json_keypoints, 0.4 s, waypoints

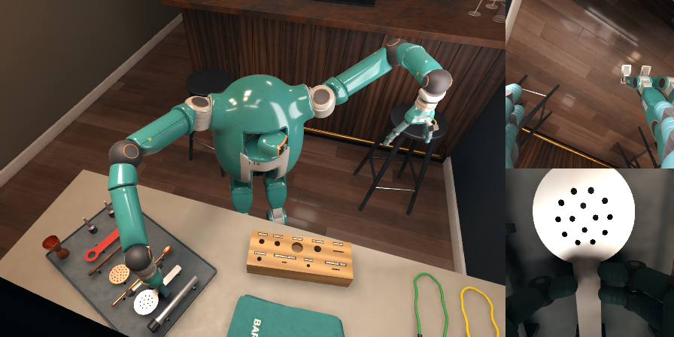R 525 -435 18, 1 0 -100, -72 -69 0, 17, tips 0 -19 129, 12 15 130, -12 15 130. L 259 479 309, 0 0 -100, 0 -100 0, 126, tips 0 75 145, 12 -74 147, -12 -74 147. Base. Camera 931 -172 1048, -65 10 -76, 16 99 -1
{"right": {"points": [524.3, -435.1, 138.4, 538.2, -422.3, 18.4, 511.7, -447.9, 18.3], "thumb": [0.0, -19.2, 129.1], "index": [11.5, 14.9, 130.4], "middle": [-11.5, 14.8, 130.3]}, "left": {"points": [260.0, 478.8, 428.5, 259.5, 405.9, 308.4, 259.5, 552.0, 308.6], "thumb": [0.0, 75.1, 145.4], "index": [11.5, -74.1, 146.5], "middle": [-11.5, -74.1, 146.5]}, "base": [0.0, 0.0, 0.000]}

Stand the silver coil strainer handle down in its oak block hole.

{"right": {"points": [525.7, -425.8, 178.4, 538.6, -413.9, 58.5, 514.5, -436.6, 58.2], "thumb": [0.0, -17.1, 128.2], "index": [11.5, 13.0, 129.6], "middle": [-11.5, 13.1, 129.7]}, "left": {"points": [258.4, 478.9, 429.0, 258.8, 406.1, 308.8, 258.9, 552.2, 309.2]}, "base": [-0.1, 0.0, 0.000]}
